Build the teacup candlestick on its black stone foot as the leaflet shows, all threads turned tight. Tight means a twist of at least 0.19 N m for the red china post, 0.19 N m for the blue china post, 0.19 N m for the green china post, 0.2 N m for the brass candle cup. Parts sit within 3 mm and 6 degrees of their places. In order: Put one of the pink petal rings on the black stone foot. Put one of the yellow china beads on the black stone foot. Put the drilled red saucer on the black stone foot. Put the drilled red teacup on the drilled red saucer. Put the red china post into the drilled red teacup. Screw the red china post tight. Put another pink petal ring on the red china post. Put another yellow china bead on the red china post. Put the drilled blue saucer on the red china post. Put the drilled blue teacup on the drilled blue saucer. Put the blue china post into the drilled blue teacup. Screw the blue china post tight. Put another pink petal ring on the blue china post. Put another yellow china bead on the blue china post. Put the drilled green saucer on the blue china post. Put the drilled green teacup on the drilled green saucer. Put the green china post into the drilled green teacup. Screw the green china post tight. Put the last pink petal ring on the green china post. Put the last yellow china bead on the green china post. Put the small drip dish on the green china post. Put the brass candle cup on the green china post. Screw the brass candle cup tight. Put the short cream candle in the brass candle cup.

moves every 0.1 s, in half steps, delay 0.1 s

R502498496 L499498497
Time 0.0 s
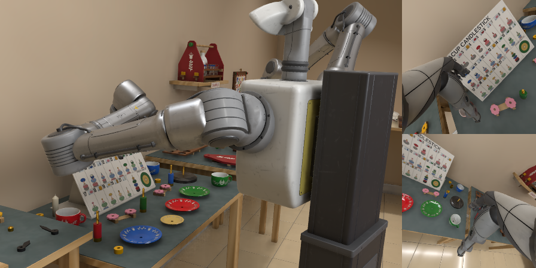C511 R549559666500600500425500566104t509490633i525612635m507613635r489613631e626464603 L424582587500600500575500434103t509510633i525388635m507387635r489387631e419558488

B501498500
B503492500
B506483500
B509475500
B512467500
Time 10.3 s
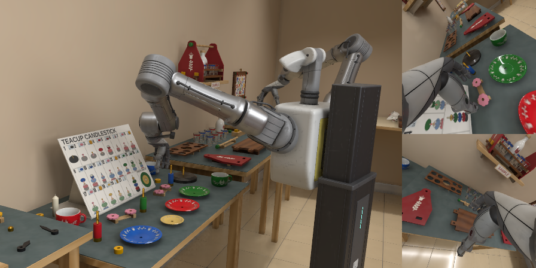C511 R589559778500600500424500565104t509490633i525612635m507613635r489613631e669482705 L462616653500600500477500403067t512491634i526409636m506407635r489457571e464515555

L496566495502506501500t501487499i499505499m500507499r500500498
L499538497502504501500t500499500i500502500m500502500r500500501
Lt500491500i500504500m500506500r500500499
Lt499505500i500498500m500498500r500500501
L501498498
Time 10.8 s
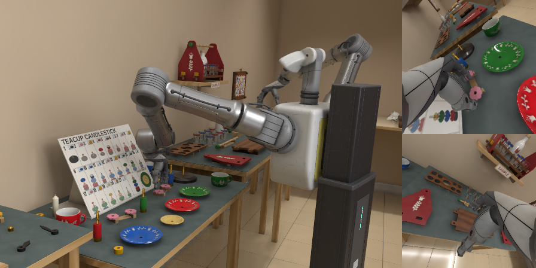C511 R589559778500600500424500565104t509490633i525612635m507613635r489613631e669482705 L461628652500600500473500404054t513483634i525412636m506413635r489457571e459524559

Lt499506500i500498500
hold
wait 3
L503508499t501497500i500502500m500502501
L503518499t501494500i500505500m500505501e494518504
L501524498e491530500
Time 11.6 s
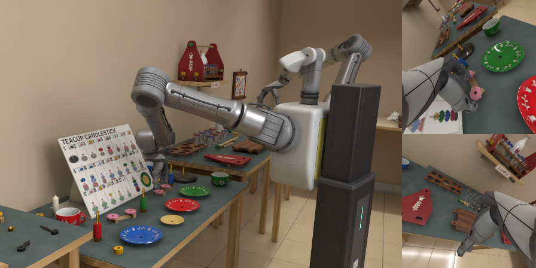C511 R589559778500600500424500565104t509490633i525612635m507613635r489613631e669482705 L461629652500600500473500404062t512488634i525410636m506410635r489457571e459524559

L499526497t501495500i500505500m500505500e492526503
L499526497t501496500i500505500m500506500e493524501
L501522498i500505500m500506500e494524499
L501512498t501497500i500505500m500506500e496522495
Lt501497500i500506500m500506500e497514496
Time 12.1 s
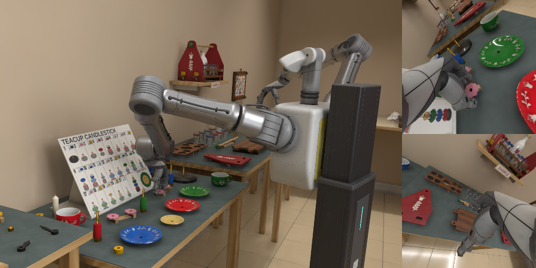C511 R589559778500600500424500565104t509490633i525612635m507613635r489613631e669482705 L461636652500600500473500404045t513481634i525418636m506419636r489457571e457531559

Lt501496501i500506500m500506500
Li500506500m500506500
Lt501496500i500506500m501506500
Lt500500499i500506499m501500499
Lt501491498i500503499m500503498r500500499
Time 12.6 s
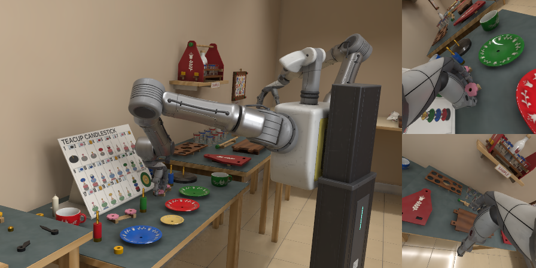C511 R589559778500600500424500565104t509490633i525612635m507613635r489613631e669482705 L461636652500600500473500404035t514478635i525426636m507426636r489457571e457533558

Lt502483496i499505498m499506497r500500497
Lt502479496i499506498m499508497
Lt502482496r500500497
Lt501483497i499509498r500500497
Lt501483497m500509498r500500497
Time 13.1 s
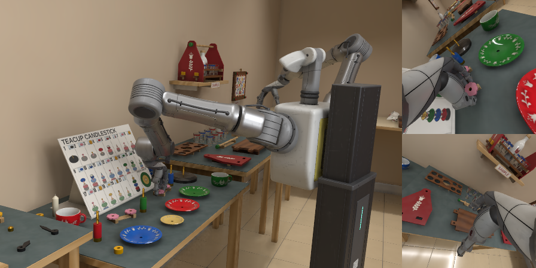C511 R589559778500600500424500565104t509490633i525612635m507613635r489613631e669482705 L461636652500600500473500404033t514475634i526426635m506426635r489456568e457533558

L501496498t501482496m500509497r500500497
L503480499500498500500t501482496r500499497
L504462502500494500500t502481496r500499497
L510436507500488500500t502481496i499509498m500509497r500499497
L519418519500482500500t502480495
